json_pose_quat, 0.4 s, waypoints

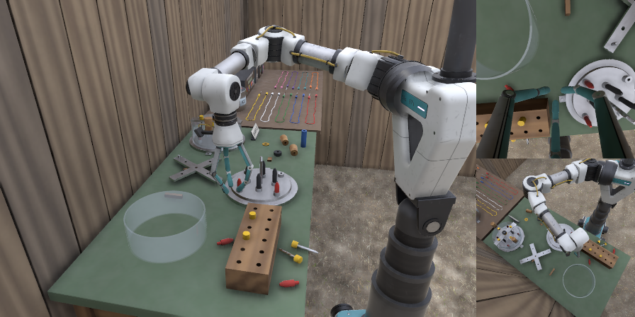R 492 -132 91, -5 -2 -100, -75 -66 5, 27, tips 0 -20 200, 17 10 200, -17 10 199. Base. Camera 489 738 625, -2 -89 -45, -100 3 -2
{"arm": {"position": [0.492, -0.132, 0.091], "rotation": [0.018, 0.910, -0.414, -0.018], "gripper": 0.027, "thumb": [0.000, -0.020, 0.200], "index": [0.017, 0.010, 0.200], "middle": [-0.017, 0.010, 0.199]}, "base": [0.000, 0.000, 0.000]}

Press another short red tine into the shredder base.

{"arm": {"position": [0.525, 0.004, 0.075], "rotation": [0.041, 0.876, -0.479, -0.041]}}
